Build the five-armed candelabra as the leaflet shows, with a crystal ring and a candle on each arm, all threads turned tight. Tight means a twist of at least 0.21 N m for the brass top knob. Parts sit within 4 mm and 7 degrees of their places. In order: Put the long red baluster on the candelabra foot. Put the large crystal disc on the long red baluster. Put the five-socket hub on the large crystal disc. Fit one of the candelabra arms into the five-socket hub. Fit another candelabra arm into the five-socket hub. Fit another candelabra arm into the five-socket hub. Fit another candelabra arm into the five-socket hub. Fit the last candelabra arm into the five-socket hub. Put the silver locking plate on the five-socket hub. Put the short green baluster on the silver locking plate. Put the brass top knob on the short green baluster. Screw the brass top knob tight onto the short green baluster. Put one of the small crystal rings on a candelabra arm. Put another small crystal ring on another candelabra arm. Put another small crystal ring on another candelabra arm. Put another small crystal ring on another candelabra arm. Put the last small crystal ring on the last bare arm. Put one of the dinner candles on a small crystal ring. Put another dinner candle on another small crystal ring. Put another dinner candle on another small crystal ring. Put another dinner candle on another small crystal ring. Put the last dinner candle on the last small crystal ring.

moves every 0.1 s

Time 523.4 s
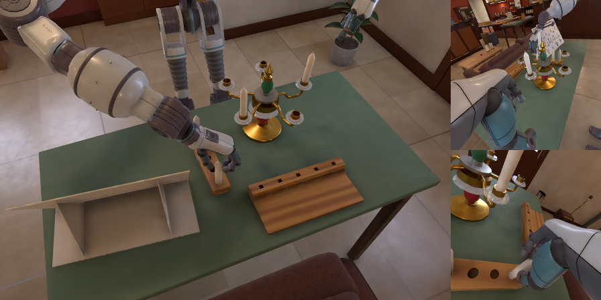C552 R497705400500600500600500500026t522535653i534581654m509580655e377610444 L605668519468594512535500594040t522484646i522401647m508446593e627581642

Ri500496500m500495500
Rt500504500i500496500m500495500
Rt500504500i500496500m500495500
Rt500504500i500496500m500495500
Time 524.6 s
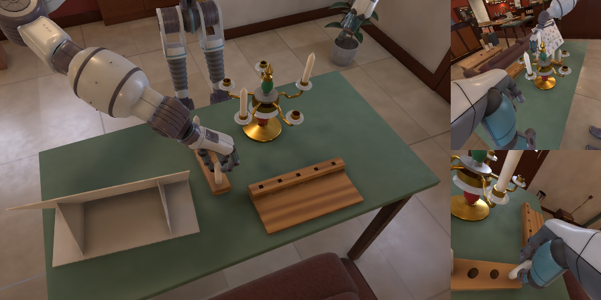C552 R497705400500600500600500500014t522537653i534567655m509575654e377610444 L605668519468594512535500594040t522484646i522401647m508446593e627581642

Rt500510498i499498499m500497499
R500499500i499498499m500496499
R500491500t500509498i499496498m500495498
R501482500t500510497m500494497
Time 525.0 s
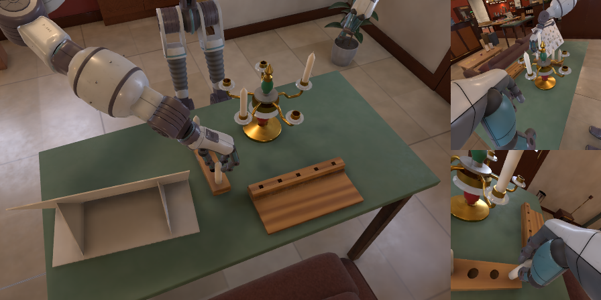C552 R497704400500600500600500500010t522541653i533567654m509575654e377610443 L605669519468594512535500594040t522484646i522401647m508446593e627581642

R502474501i499496498
R506471503t501511497i499496499m500493498e498483497
R515467508i499495499e504481494
R525465514t501511497m499492497e510481492
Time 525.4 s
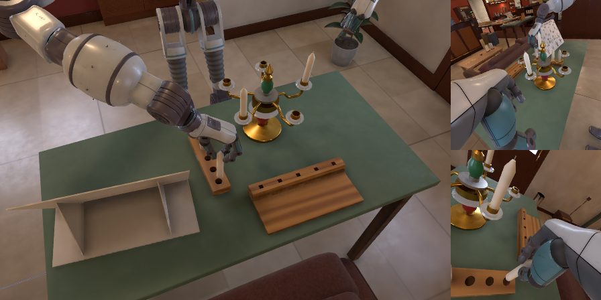C552 R500692401500600499600500499009t522541653i533566654m509575654e376603442 L605668519468594512535500594040t522484646i522401647m508446593e627581642

R531463517501500501500t501512497i499495498m499491497e514481491
R533462517t501514496i499495498e517481491
R533461518t501515496i499495498e519481491
R533461518501499500500i499494498m500490496e520480491
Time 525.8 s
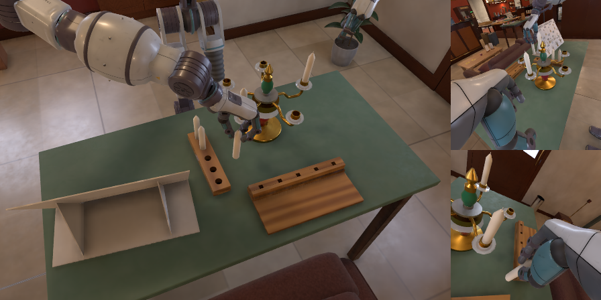C552 R513676409499600500600501499008t522541653i533565654m509575655e383595439 L605668519468594512535500594040t522484646i522401647m508446593e627581642

R534464519t501516496e522481491
R536466520501500500500t501516495e525482491
R539469521501500500500m499489495e529483491
R541473522e532485492
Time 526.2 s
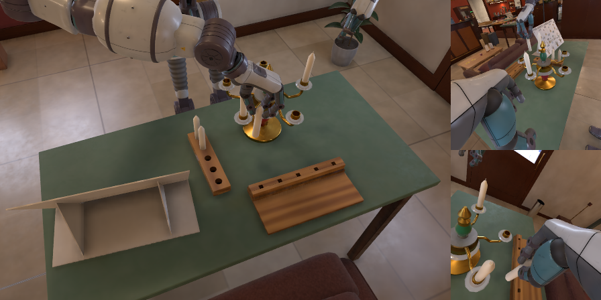C552 R527662417499600501600501500008t522542653i534564654m509575655e393587435 L605668519468594512535500594040t522484646i522401647m508446593e627581642

R543478523501500500500e536487492
R544481524
R544486525501500501500
R543488523e540491496
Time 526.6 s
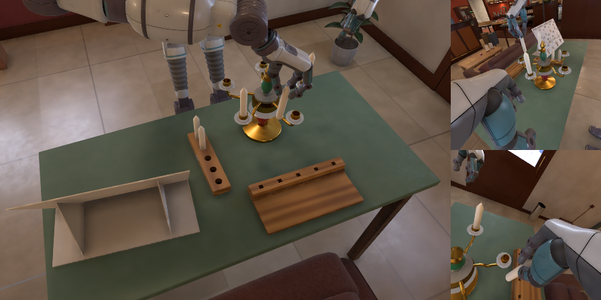C552 R545654428498600503600502500007t522542653i534564654m509575655e409583432 L605669519468594513535499594040t522484646i522401647m508446593e627581642

R537495520e535493498
R529504517e527499499
R516511510
R506512504
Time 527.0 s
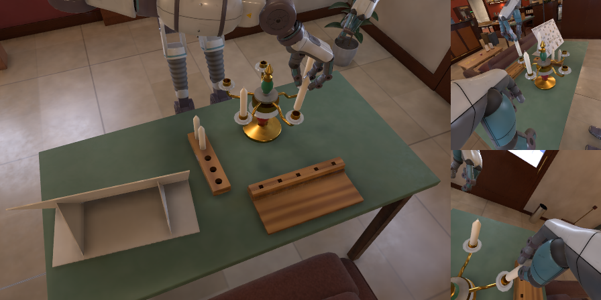C552 R558655435497600503600503500007t522542653i534564654m509575655e421582432 L606669519468594512535500594040t522484646i522401647m508446593e627581642

R500509501
hold
hold
hold
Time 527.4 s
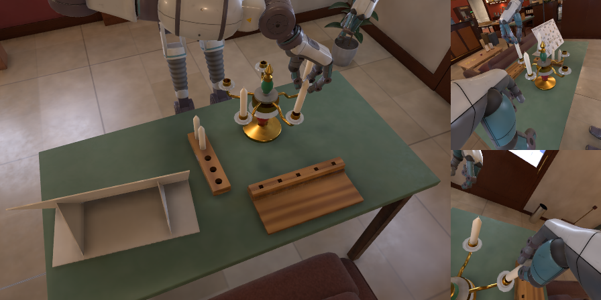C552 R558657435498600503600502500007t522542653i534564654m509575655e421583432 L605668519468594512535500594040t522484646i522401647m508446593e627581642

hold
hold
R499502500
R498504500498501499500
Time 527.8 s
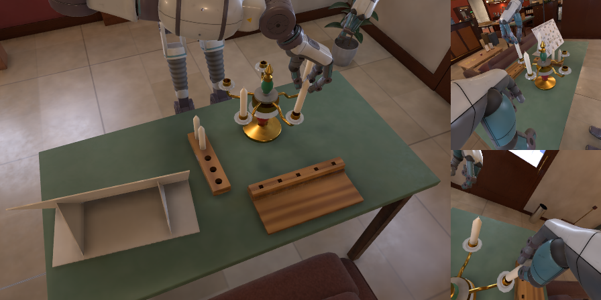C552 R558657435498600502600502500007t522542653i534564654m509575655e421584432 L605668519468594512535500594040t522484646i522401647m508446593e627581642

R497506500
R498506500498500499500
R499507500t500516495i498496498m499488494
R500506500
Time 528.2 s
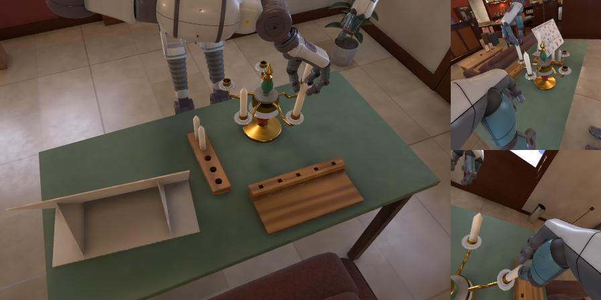C552 R557660435499600500600501499007t522542653i533564654m508575655e420585432 L605668519468594512535500594040t522484646i522401647m508446593e627581642

R500504500
hold
hold
hold
R500504501
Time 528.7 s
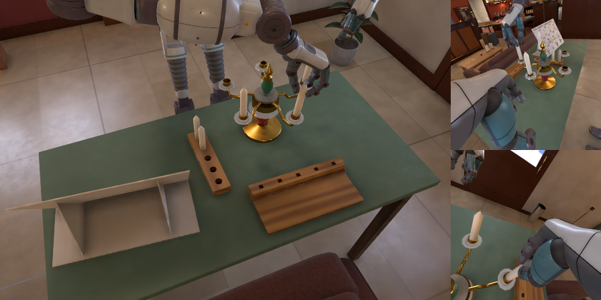C552 R557661435499600500600501499007t522542653i533565654m508574654e420585432 L605668519468594512535500594040t522484646i522401647m508446593e627581642

R500508501
R500510501
R500508500
hold
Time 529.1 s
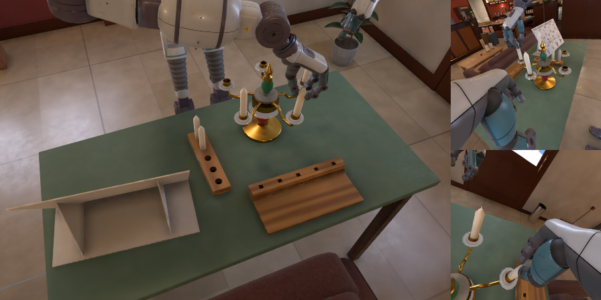C552 R557664435499600500600501499007t522542653i533565654m508574654e420587432 L605668519468594512535500594040t522484646i522401647m508446593e627581642

hold
hold
hold
Rt499508498i500498500m500494498
Rt500501500i500499500m500499500
